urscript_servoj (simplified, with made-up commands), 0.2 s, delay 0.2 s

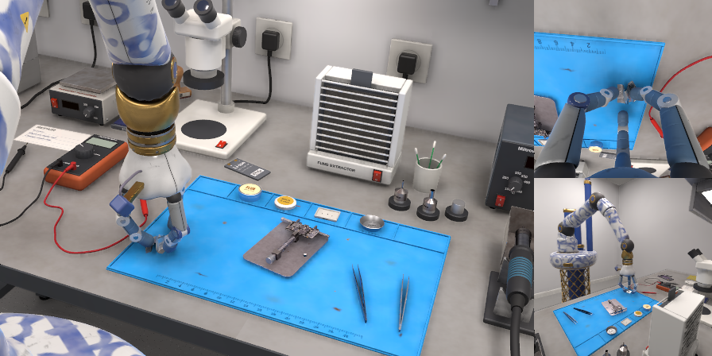R joints -52 57 -2 89 0 30 -47, 406 403 19, 7 4 -100, -13 99 3, 32, tips 0 -16 146, 14 12 146, -32 19 147. Torso joints 538. Camera 75 -272 543, 52 69 -50, 81 -58 5
servoj([-0.9029, 0.9973, -0.0395, 1.5530, 0.0059, 0.5206, -0.8183])
rq_move(198)
set_thumb([0.000, -0.016, 0.146])
set_index([0.014, 0.012, 0.146])
set_middle([-0.032, 0.019, 0.147])
set_torso([0.538])

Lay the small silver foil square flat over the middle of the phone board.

servoj([-0.9040, 0.9900, -0.0403, 1.5550, 0.0042, 0.5259, -0.8173])
rq_move(195)
set_thumb([0.000, -0.017, 0.147])
set_index([0.015, 0.013, 0.147])
